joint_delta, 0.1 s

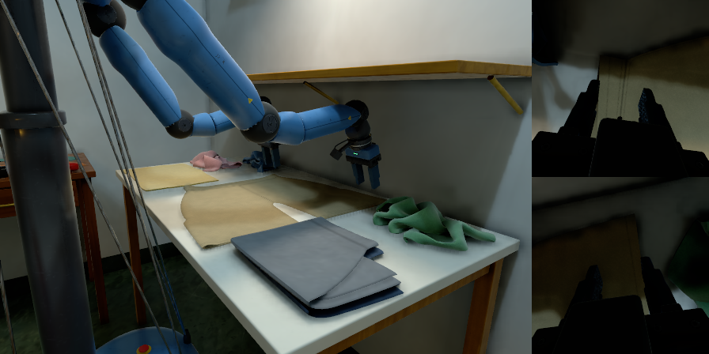R joints -1 36 62 0 -79 1, 719 -210 74, 33 0 -94, 0 -100 0, 50. L joints -1 27 79 0 -94 1, 640 203 70, 21 0 -98, 0 -100 0, 50. Torso joints 661. Base. Camera -97 -905 350, 52 82 -25, 84 -54 0

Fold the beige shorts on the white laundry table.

R501529447503531500500 L498521466499514502500 B500500500
